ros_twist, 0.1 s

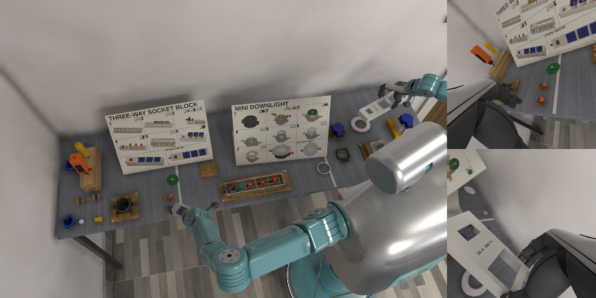R 479 -350 234, 0 0 -100, 99 17 0, 49, tips 15 10 124, 20 75 125, 3 75 125. L 359 611 139, 0 0 -100, -84 -55 0, 96, tips 15 12 123, 21 -104 125, 4 -106 125. Base. Camera -153 591 1498, 47 -15 -87, -37 -93 -4

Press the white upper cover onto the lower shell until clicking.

right_twist: {linear: {x: 0.000, y: 0.000, z: 0.000}, angular: {x: 0.00, y: 0.00, z: 0.00}}
right_gripper: {position: 0.035}
right_thumb: {thumb_x: 0.000, thumb_y: 0.000, thumb_z: 0.000}
right_index: {index_x: 0.000, index_y: 0.000, index_z: 0.000}
right_middle: {middle_x: 0.000, middle_y: 0.000, middle_z: 0.000}
left_twist: {linear: {x: 0.000, y: 0.000, z: 0.000}, angular: {x: 0.00, y: 0.00, z: 0.00}}
left_gripper: {position: 0.096}
left_thumb: {thumb_x: 0.000, thumb_y: 0.000, thumb_z: 0.000}
left_index: {index_x: 0.000, index_y: 0.000, index_z: 0.000}
left_middle: {middle_x: 0.000, middle_y: 0.000, middle_z: 0.000}
cmd_vel: {linear: {x: 0.000, y: 0.045}, angular: {z: -0.02}}
